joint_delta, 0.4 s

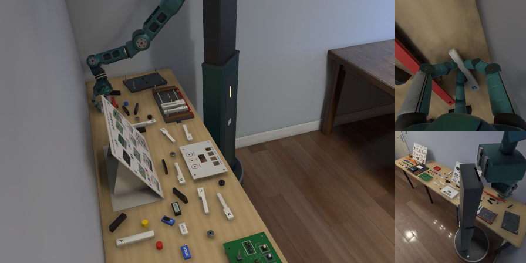R joints -40 37 41 32 -95 45, 413 356 19, 13 15 -98, 97 -20 10, 14, tips 0 -14 150, 15 9 151, -12 7 150. Torso joints 756. Base. Camera -791 1507 954, 39 -72 -58, -89 -46 -3

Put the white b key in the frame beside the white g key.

R504465653521402599486t500507497i488493494m510495495 B500500500
